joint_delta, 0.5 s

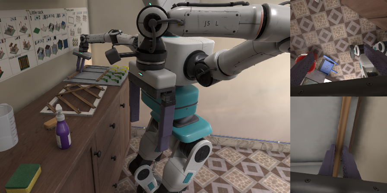R joints 50 90 -68 33 -69 65 -113, 265 -861 28, 23 -18 -96, 76 -59 29, 18. L joints -11 124 26 112 125 -88 33, 364 347 238, 0 0 -100, 0 -100 0, 128. Torso joints 338. Base. Camera 592 710 529, -47 -78 -42, -87 50 4

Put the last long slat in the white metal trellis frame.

R506620533745432515686482 L499500500500500500500500 B500500500
